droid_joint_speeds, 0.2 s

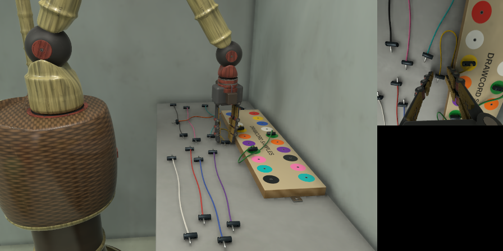R joints 17 24 29 96 0 31 79, 551 -161 28, 0 0 -100, 99 -11 0, 39. Torso joints 204. Base. Camera 56 -1056 475, 35 86 -37, 93 -37 0

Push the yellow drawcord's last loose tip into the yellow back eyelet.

[0.00, 0.00, 0.00, 0.00, 0.01, 0.00, -0.01, 0.81, 0.000, 0.000, 0.000, 0.00]
